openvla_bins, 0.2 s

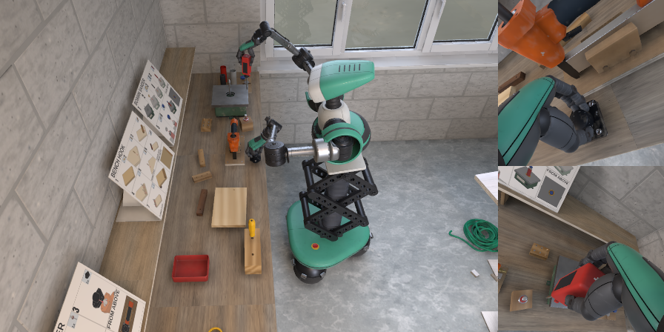R -16 -563 2117, 2 72 69, -96 -18 22, 35, tips 19 21 124, 21 72 126, 4 71 125, -13 68 121, -28 68 109. L 33 -66 2161, 3 72 69, 99 -13 9, 25, tips 15 -26 124, 23 -63 124, 6 -68 125, -10 -43 56, -22 -42 51. Base. Camera 2256, -3 -73 -69

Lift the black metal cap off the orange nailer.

128 128 128 128 128 128 55 128 128 128 128 128 128 128 128 128 128 128 128 128 128 128 127 132 135 128 128 128 27 128 128 128 128 128 128 128 128 128 128 128 128 128 128 128 128 128 128
